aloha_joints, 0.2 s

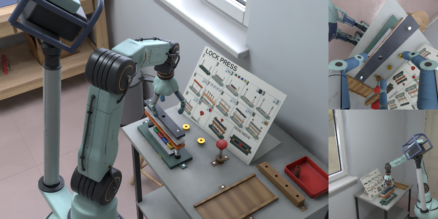R joints -26 -3 110 -6 62 22, 342 159 984, 0 0 -100, 99 11 0, 89, tips 0 -48 146, 48 28 146, -47 28 146. Torso joints 149. Base. Camera -353 -783 1990, 45 61 -65, 81 -59 0
[-0.454, -0.048, 1.919, -0.098, 1.090, 0.384, 0.63, 0.000, -0.048, 0.146, 0.048, 0.028, 0.146, -0.047, 0.028, 0.146, 0.149, 0.000, 0.000, 0.000]

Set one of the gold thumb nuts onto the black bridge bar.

[-0.433, 0.006, 1.840, -0.091, 1.113, -0.017, 0.55, 0.000, -0.047, 0.146, 0.040, 0.023, 0.147, -0.040, 0.023, 0.146, 0.149, 0.000, 0.000, 0.000]
